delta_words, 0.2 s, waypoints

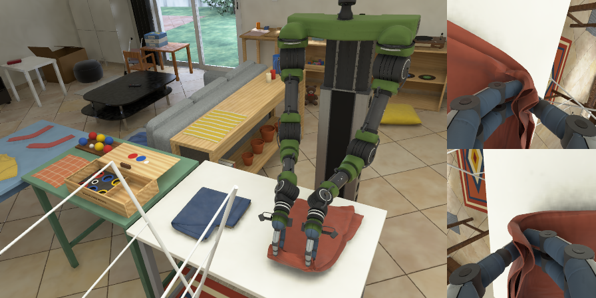R 104 996 873, -20 83 -52, 31 56 77, 0, tips 0 -6 146, 12 10 148, -12 11 148. L 212 995 816, -24 79 -57, -32 -62 -72, 0, tips 0 8 145, 12 -8 147, -12 -6 147. Base. Camera 1852, -5 52 85, 100 9 0

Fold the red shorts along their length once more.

R left 1 up 2 near 1 tipaway 0t500531479i500473485m500474486 L left 2 up 3 near 2t500470481i500524487m500526485 B500500500
